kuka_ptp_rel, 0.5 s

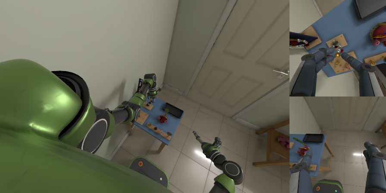R joints 16 -23 121 58 -78 44, 465 -189 275, 76 11 -64, 14 -99 0, 126, tips 0 -75 146, 12 74 147, -12 74 147. L joints 11 28 56 23 -107 48, 595 294 157, 6 12 -99, -55 -83 -14, 17, tips 0 18 145, 12 -17 146, -12 -17 146. Torso joints 810. Base. Head 32 56. Camera 94 39 1024, 47 30 -83, 54 -84 0

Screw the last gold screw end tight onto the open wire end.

R: PTP_REL {A1 -0.09, A2 0.06, A3 -0.05, A4 -0.05, A5 0.06, A6 0.07}
L: PTP_REL {A1 -2.90, A2 -2.36, A3 3.63, A4 -4.15, A5 23.22, A6 50.84}
L: GRIP(17.7)
